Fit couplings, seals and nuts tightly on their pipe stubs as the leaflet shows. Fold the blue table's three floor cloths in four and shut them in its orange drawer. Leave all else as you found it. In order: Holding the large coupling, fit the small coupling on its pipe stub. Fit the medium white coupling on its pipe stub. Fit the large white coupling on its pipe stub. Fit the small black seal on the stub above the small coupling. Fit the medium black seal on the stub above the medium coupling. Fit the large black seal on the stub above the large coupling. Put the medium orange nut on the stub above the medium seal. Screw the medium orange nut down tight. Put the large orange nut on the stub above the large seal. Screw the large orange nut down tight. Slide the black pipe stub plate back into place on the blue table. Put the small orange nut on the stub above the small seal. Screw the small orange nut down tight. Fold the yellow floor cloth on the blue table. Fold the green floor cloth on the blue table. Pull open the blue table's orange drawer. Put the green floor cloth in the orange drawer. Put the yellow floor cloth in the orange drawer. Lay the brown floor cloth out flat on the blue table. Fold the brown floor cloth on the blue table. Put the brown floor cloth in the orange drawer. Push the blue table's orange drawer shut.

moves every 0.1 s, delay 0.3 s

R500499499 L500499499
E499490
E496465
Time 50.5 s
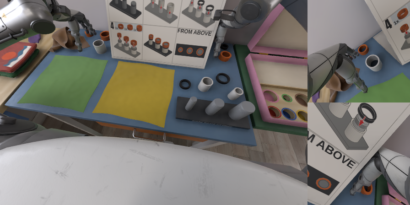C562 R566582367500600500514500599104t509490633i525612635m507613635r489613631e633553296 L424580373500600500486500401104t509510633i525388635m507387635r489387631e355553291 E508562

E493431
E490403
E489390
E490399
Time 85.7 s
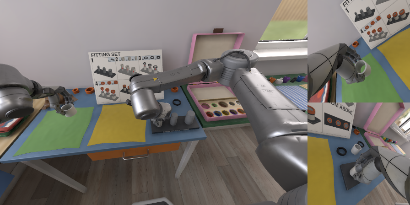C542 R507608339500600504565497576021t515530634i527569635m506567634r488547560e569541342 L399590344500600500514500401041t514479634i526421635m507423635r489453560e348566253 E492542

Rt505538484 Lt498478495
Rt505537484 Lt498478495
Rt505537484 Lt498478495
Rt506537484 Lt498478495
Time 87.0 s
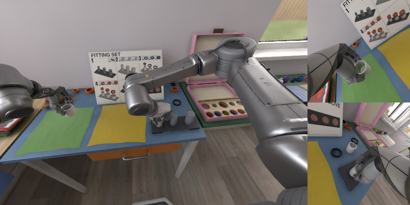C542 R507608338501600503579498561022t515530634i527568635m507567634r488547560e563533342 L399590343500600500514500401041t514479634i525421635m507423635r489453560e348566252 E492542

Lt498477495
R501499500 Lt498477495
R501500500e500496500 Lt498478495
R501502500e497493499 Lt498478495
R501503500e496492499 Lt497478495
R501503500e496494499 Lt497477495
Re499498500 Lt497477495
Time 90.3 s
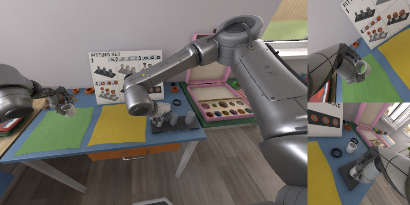C542 R507608338501600503579497561022t515530634i526569635m506567635r488547560e558520339 L399590343500600500514500401041t514479634i526421635m507423635r489453560e348566252 E492542

Ri500501500m500501500 Lt498478495
R501500499t500501500i500501500m500501500 Lt498478495
Rt500498500i500504500m500504500 Lt498478495
Rt499495499i500507500m500509500r500498504 Lt498478495
Rt499494500i500507500m500510501r501497507 Lt498478495
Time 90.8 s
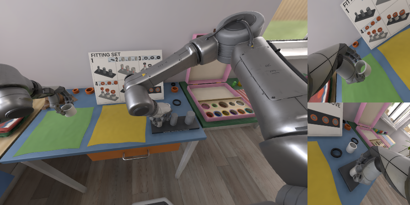C542 R507608338501600503579497561026t515527634i526571635m506568635r488547560e558519339 L399590343500600500514500401041t514479634i526421635m507423635r489453560e348566252 E492542

Rt500497500m501506501r501497507 Lt498478495
Rr500499506 Lt498478495
Rt500501500r500500504 Lt498478495
Rr500500503 Lt498478495
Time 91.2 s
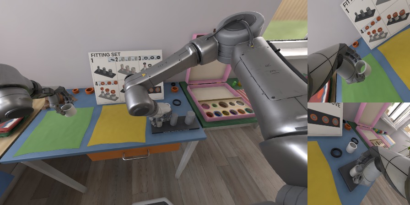C542 R507608338501600503579498561040t514522634i526578635m506578635r489544565e558519339 L399590343500600500514500401041t514479634i526421635m507423635r489453560e348566252 E492542

Lt498478495
Lt498478495
Lt498478495
Lt498478495
R501497499 Lt498478495
R501487499 Lt498478495
R501476499 Lt498478495
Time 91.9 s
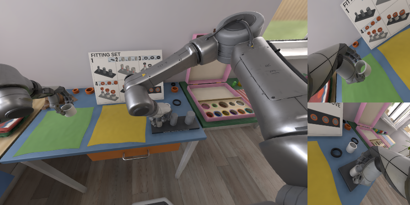C542 R507608338501600503579498561040t514522634i526579635m507579636r489544571e558519339 L399590343500600500514500401041t514479634i526421635m507423635r489453560e348566252 E492542

R501471499e503474491 Lt498478495
R501472500t500498500i500502500m500503500e501469488 Lt498478495
R501475502500498500500t499495500i500506500m500506500e503474489 Lt498478495
R503480505500495500500t499492500i500509500m500509500e510485493 Lt498478495
